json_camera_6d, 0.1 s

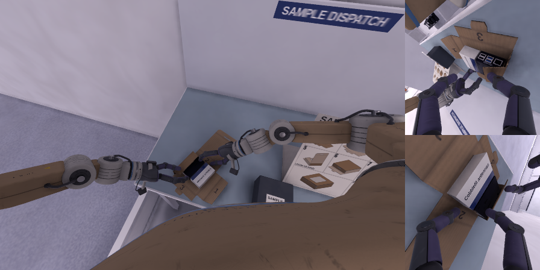R 21 110 652, -70 38 61, -72 -38 -58, 49, tips 0 -32 145, 0 33 147. L -80 142 584, 83 17 53, -48 -28 83, 57, tips 0 36 146, 0 -37 147. Base. Head -18 57. Camera 644, 0 -54 -84
{"right": {"position": [0.021, 0.110, 0.652], "rotation": [-0.008, 0.842, -0.540, -0.718, -0.381, -0.583], "gripper": 0.049, "thumb": [0.000, -0.032, 0.145], "index": [0.000, 0.033, 0.147]}, "left": {"position": [-0.080, 0.142, 0.584], "rotation": [-0.289, 0.945, 0.151, -0.476, -0.279, 0.834], "gripper": 0.057, "thumb": [0.000, 0.036, 0.146], "index": [0.000, -0.037, 0.147]}, "base": [0.000, 0.000, 0.000], "head": [-0.313, 0.996]}

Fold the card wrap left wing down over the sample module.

{"right": {"position": [0.022, 0.113, 0.656], "rotation": [-0.012, 0.841, -0.541, -0.718, -0.384, -0.581], "gripper": 0.064, "thumb": [0.000, -0.047, 0.147], "index": [0.000, 0.033, 0.147]}, "left": {"position": [-0.077, 0.149, 0.588], "rotation": [-0.289, 0.946, 0.150, -0.475, -0.277, 0.835], "gripper": 0.058, "thumb": [0.000, 0.037, 0.146], "index": [0.000, -0.037, 0.147]}, "base": [0.000, 0.000, 0.000], "head": [-0.310, 0.995]}
